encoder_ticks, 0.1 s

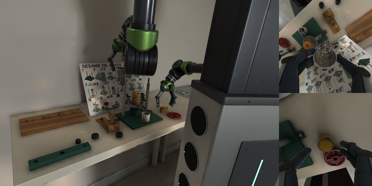R joints -17 10 71 41 -80 87, 480 -25 877, 0 0 -100, 22 -97 0, 76, tips 0 -47 146, 12 46 147, -12 46 147. L joints -5 -2 120 -42 -106 -115, 444 259 1087, 0 0 -100, 23 97 0, 50, tips 0 34 145, 12 -34 147, -12 -33 147. Torso joints 816. Base. Camera -403 313 1242, 93 -18 -31, -17 -98 8
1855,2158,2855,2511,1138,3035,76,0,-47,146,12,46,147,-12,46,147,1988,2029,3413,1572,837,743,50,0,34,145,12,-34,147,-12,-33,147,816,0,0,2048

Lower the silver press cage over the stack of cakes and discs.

1855,2157,2856,2511,1138,3035,76,0,-47,146,12,47,147,-12,47,147,1894,2025,3406,1585,869,722,36,0,23,143,12,-25,146,-12,-24,145,816,0,0,2048
